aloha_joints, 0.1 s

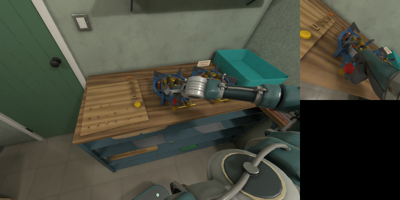R joints 63 95 -78 130 46 -61 71, 423 -365 103, 1 0 -100, 93 -37 1, 18, tips 14 24 124, 14 69 125, 6 45 63, -10 43 56, -22 42 51. Torso joints 722. Base. Head -28 48. Camera 120 -42 582, 59 -31 -74, -47 -88 0
[1.108, 1.650, -1.361, 2.266, 0.803, -1.067, 1.248, 0.19, 0.014, 0.024, 0.124, 0.014, 0.069, 0.125, 0.006, 0.045, 0.063, -0.010, 0.043, 0.056, -0.022, 0.042, 0.051, 0.722, 0.000, 0.000, 0.000, -0.488, 0.838]

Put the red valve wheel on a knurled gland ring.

[1.107, 1.649, -1.362, 2.267, 0.806, -1.069, 1.248, 0.03, 0.016, 0.041, 0.120, 0.017, 0.052, 0.121, 0.006, 0.045, 0.063, -0.010, 0.042, 0.056, -0.022, 0.042, 0.051, 0.722, 0.000, 0.000, 0.000, -0.488, 0.838]
